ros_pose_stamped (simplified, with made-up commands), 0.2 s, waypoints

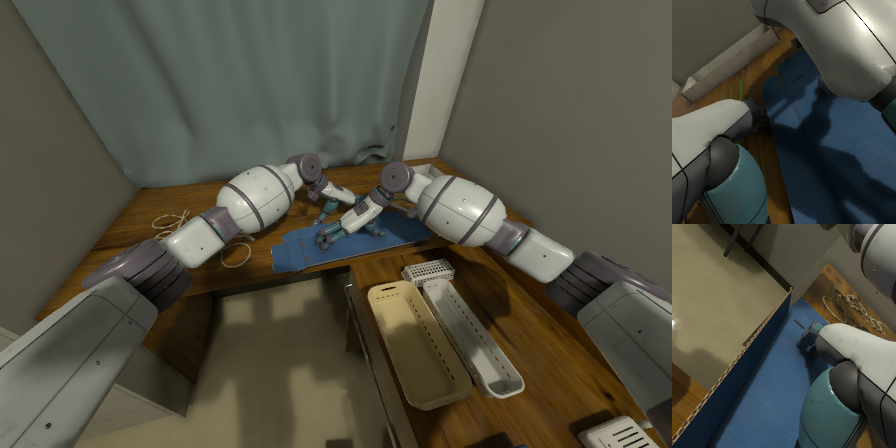R 729 -141 96, 14 4 -99, -18 98 1, 119, tips 22 -45 129, 31 160 130, 6 161 131. L 844 -126 95, 0 -1 -100, -18 98 -1, 119, tips 19 44 130, 29 -160 130, 6 -161 131. Base. Head -9 40. Camera 227 -12 611, 76 -11 -64, -15 -99 0
right_pose: {position: {x: 0.7289, y: -0.1411, z: 0.0960}, orientation: {x: -0.092, y: 0.993, z: 0.012, w: 0.071}}
right_gripper: {position: 0.1190}
right_thumb: {thumb_x: 0.0215, thumb_y: -0.0454, thumb_z: 0.1294}
right_index: {index_x: 0.0308, index_y: 0.1600, index_z: 0.1301}
right_middle: {middle_x: 0.0060, middle_y: 0.1609, middle_z: 0.1309}
left_pose: {position: {x: 0.8441, y: -0.1262, z: 0.0946}, orientation: {x: -0.091, y: 0.996, z: -0.004, w: 0.002}}
left_gripper: {position: 0.1190}
left_thumb: {thumb_x: 0.0193, thumb_y: 0.0442, thumb_z: 0.1298}
left_index: {index_x: 0.0285, index_y: -0.1600, index_z: 0.1301}
left_middle: {middle_x: 0.0056, middle_y: -0.1610, middle_z: 0.1307}
base: {forward: 0.0000, left: 0.0000, turn_left: 0.000}
head: {pan: -0.148, tilt: 0.699}

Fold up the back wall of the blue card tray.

right_pose: {position: {x: 0.7270, y: -0.1427, z: 0.0807}, orientation: {x: -0.091, y: 0.994, z: 0.009, w: 0.067}}
right_thumb: {thumb_x: 0.0304, thumb_y: -0.0414, thumb_z: 0.1314}
right_index: {index_x: 0.0308, index_y: 0.1571, index_z: 0.1321}
right_middle: {middle_x: 0.0090, middle_y: 0.1561, middle_z: 0.1339}
left_pose: {position: {x: 0.8433, y: -0.1272, z: 0.0915}, orientation: {x: -0.091, y: 0.996, z: -0.004, w: 0.000}}
left_thumb: {thumb_x: 0.0232, thumb_y: 0.0444, thumb_z: 0.1297}
left_index: {index_x: 0.0304, index_y: -0.1598, index_z: 0.1305}
left_middle: {middle_x: 0.0060, middle_y: -0.1603, middle_z: 0.1311}
base: {forward: -0.0001, left: -0.0001, turn_left: 0.000}
